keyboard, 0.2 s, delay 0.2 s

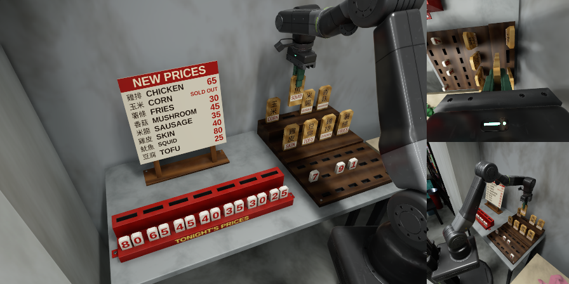R 285 466 946, 0 100 0, -33 0 94, 11. Base. Camera 685, -3 61 79, 100 5 0

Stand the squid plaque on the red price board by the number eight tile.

> a23 s42 x11
